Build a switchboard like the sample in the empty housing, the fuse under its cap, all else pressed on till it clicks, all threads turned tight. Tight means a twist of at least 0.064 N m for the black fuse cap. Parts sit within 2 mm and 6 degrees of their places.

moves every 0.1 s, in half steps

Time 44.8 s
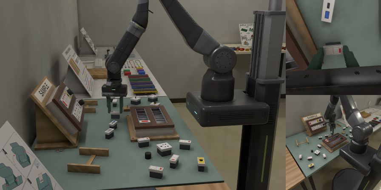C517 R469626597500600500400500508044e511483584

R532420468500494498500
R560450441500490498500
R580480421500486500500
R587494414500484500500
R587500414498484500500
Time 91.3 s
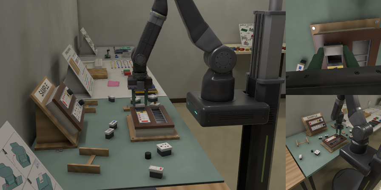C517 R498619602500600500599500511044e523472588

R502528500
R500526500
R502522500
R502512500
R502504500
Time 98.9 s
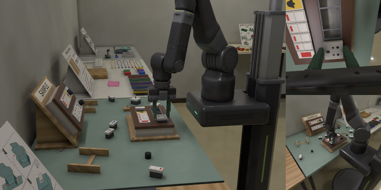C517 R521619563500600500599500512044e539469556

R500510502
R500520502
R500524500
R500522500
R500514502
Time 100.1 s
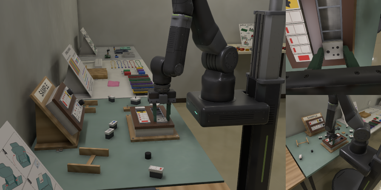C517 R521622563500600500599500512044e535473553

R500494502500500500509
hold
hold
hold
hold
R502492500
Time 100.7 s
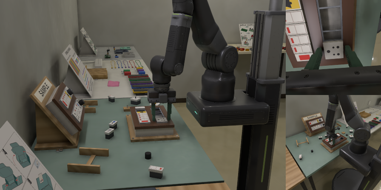C517 R521622563500600500599500512053e536472554

R502480500
R498474482500480500500
R495476445500444500500
R492484412500416500500
R490494398500402500500
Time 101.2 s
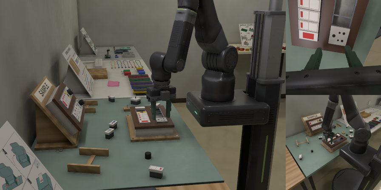C517 R520616552500600500589500546053e544469552

R488498396498396500500
R489500394498394500500
R491500394500396500500
R491500394500396500500
R488500396498396498500
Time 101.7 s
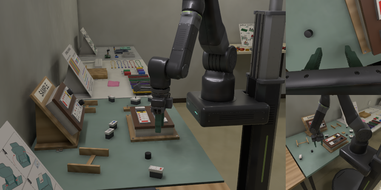C517 R517616526499600501522499597053e549473540

R488498396498396498500
R488498396500396500500
R490498396500394500500
R491506394498398500500
R489516390498404500500
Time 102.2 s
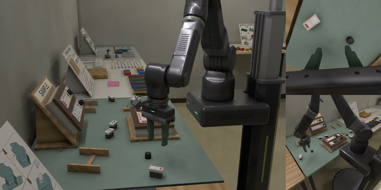C517 R514617495500600501426500567053e551480528

R490528400498424500500
R493536427498454500500
R495530459498480500500
R498514484
hold
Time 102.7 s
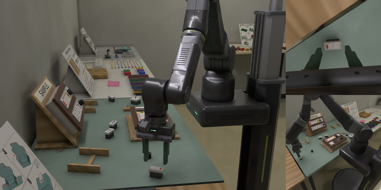C517 R512624478500600500406500533053e549490517

hold
hold
R502512502
R504526502
R502532502
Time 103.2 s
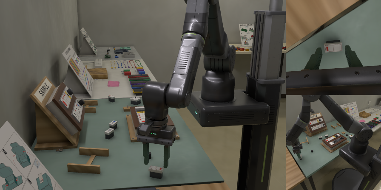C517 R512628478500600500406500534053e549492516

R502526502500500500460
R500514502500500500460
R502504502500500500460
R502500502500500500460
R502496502500500500490
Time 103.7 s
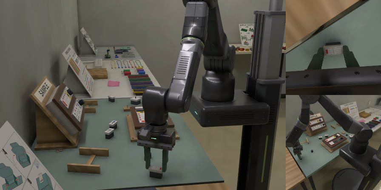C517 R512631478500600500406500534044e548494514

R502476502500500500490
R502450504500502500490
R502420514500512500500
R504408535500528500500
R507432573500560500500
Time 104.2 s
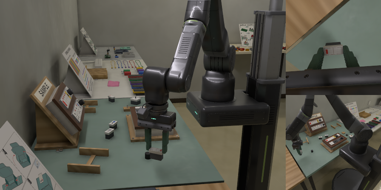C517 R513614483500600500412500548044e551484523

R509468610500590500500
R511492626500604500500
R511498630502608500500
R511498630502610500500
R513498628500610500500
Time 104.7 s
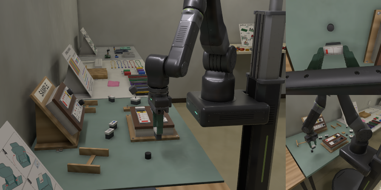C517 R515612516500600500491500600044e551472539

R513498628500608500500
R510500630502608500500
R510500630502608500500
R513498628500610500500
R512500630500608500500
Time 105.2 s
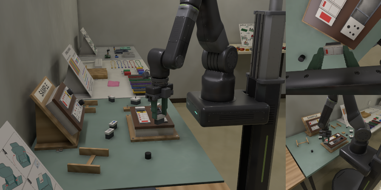C517 R518612547500600499573500569044e548466554

R511502626502602500500
R509506606502580500500
R507508577502554500500
R503506543502526500500
R500502514502508500500
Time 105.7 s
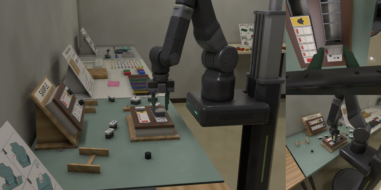C517 R520613571500600499599500512044e542465565

hold
hold
hold
hold
R500508500
R500518500
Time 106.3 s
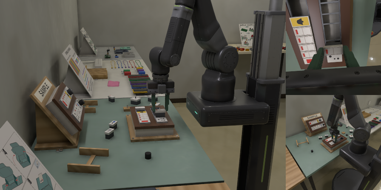C517 R520615571500600500599500512044e541466565

R500524500
R502522502
R502512502
hold
hold
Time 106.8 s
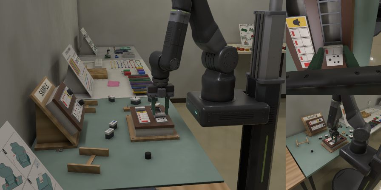C517 R520618571500600500599500512044e536469562

R500512502
R500522502
R500528502
R500524502
R500520502
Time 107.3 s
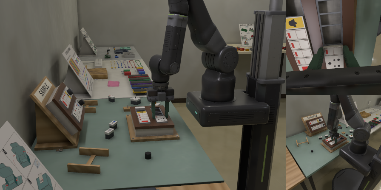C517 R520622571500600500599500512044e531473559

hold
R500506502
R500498502
R502496502
hold
hold
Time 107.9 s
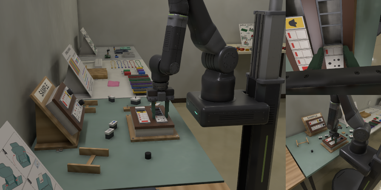C517 R520622571500600500599500512044e531473559

R502496502500500500510
R502496502500500500509
hold
hold
R500492500
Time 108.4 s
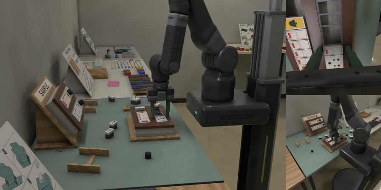C517 R520622571500600500599500512053e532472559

R500482500
R499474522500486502500
R498474564500460500500
R496482598500440500500
R494492614500428500500
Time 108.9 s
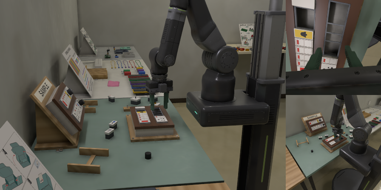C517 R519616583500600500593500536053e534467571

R496498620500422500500
R495500622500420500500
R495500624502420500500
R497500625502422500500
R495500622502422500500
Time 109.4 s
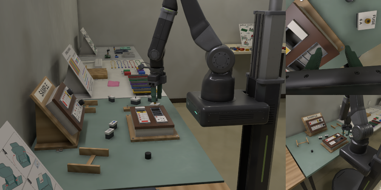C517 R518616618500600499539501592053e531468597

R495500622502422500500
R495500622502420500500
R495500624502420500500
R495500624502422500500
R495502622502422500500
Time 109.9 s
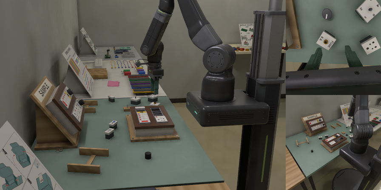C517 R516616651500600499468501595053e533471620

R496508620502426500500
R496520618502434500500
R496530602502450500500
R497536574502470500500
R499528542502486500500
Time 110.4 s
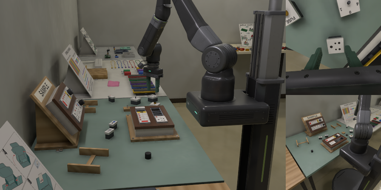C517 R516623676500600499430501571053e532480639

R500514516
R500502502
hold
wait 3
R502498496
hold
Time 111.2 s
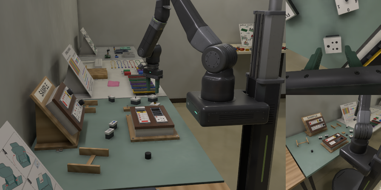C517 R515624677500600500429500571053e531482641

hold
R500500498
hold
R500502498
R500512498
R500524498
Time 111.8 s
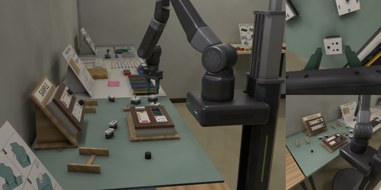C517 R515625677500600500429500571053e530482641

R502530498
R502528498500498500460
R502516498500498500460
R500504498502500500460
hold
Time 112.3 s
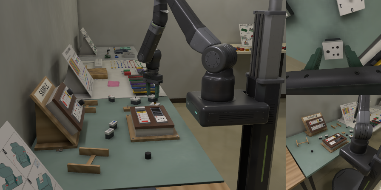C517 R515631677500600500429500570045e527486644

hold
R502498498500500500490
R502494498500500500490
R502474498500500500490
R500450496500502500500
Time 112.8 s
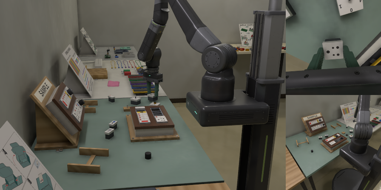C517 R515629677500600500429500570044e528485643

R502422484500510500500
R502408464500524500500
R503432422500550500500
R506470386500576500500
R506492368500588500500
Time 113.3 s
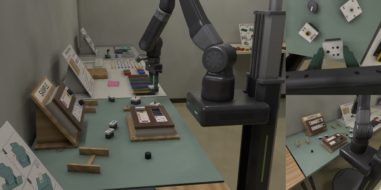C517 R516612662500600501458499591044e537471626

R506498364498590502500
R506500364498592502500
R506500364498592500500
R506500366498590500500
R506500368498588502500
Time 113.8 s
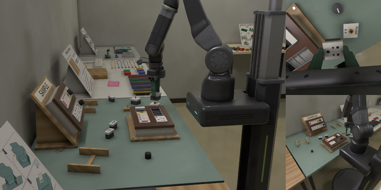C517 R517612623500600501547499588044e536465604

R505500372498586502500
R505500374498584500500
R505500374498584500500
R505500372498584500500
R506504386498572502500
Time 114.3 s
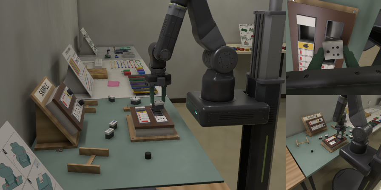C517 R519612589500600501595500531044e538464580

R505510408498552502500
R503510442498532500500
R501504474
R499500494
hold
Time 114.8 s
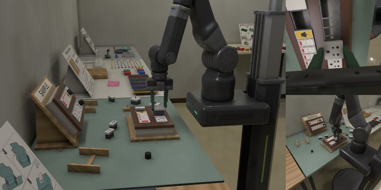C517 R519613579500600500599500512044e539465570

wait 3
R500500502
hold
hold
R502500502
R502508502
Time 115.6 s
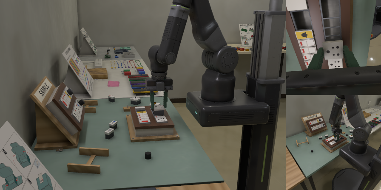C517 R519614579500600500599500512044e539465570

R502518502
R500524500
R500522500
R502512500
hold
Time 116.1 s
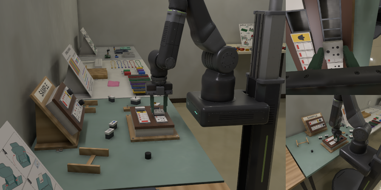C517 R519618579500600500599500512044e533469568

hold
hold
R500510500
R500522500
R500526500
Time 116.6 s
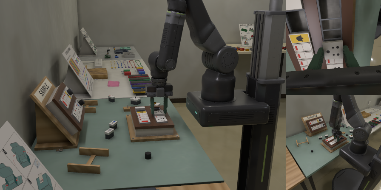C517 R519621579500600500599500512044e530471566

R502522500
R500514500
hold
R500504500
R500496500
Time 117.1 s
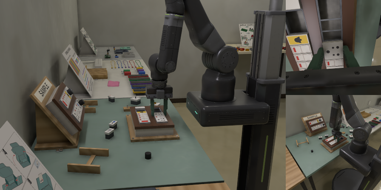C517 R519622579500600500599500512044e528473565

R500494500
hold
hold
R500494500500500500510
R500494500500500500509
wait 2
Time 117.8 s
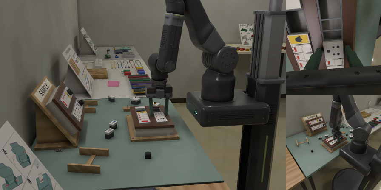C517 R519622579500600500599500512054e528472566

hold
hold
R502492500
R502480500
R489474523500508500500
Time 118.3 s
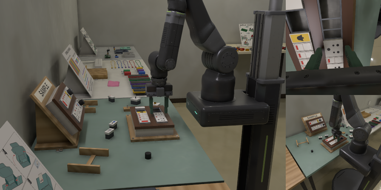C517 R519619579500600500599500511053e531470567

R465478560500520500500
R443486590500530500500
R433492605500536500500
R430498610502538500500
R432500613502538500500
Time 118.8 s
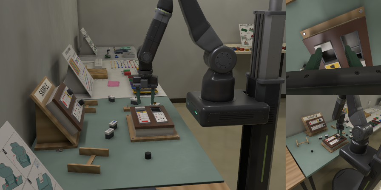C517 R503616604500600500598500482053e528469587

R432500613502538500500
R430500612502538500500
R430500612502536500500
R430500610502538500500
R430500610502538500500
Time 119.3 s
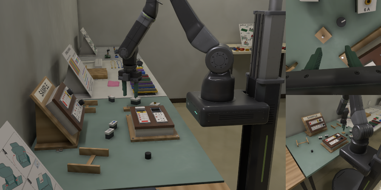C517 R484616634500600499586499449053e520476606

R430500610502538500500
R432500611502538500500
R433500609502538502500
R433506609502534502500
R433514607500532500500
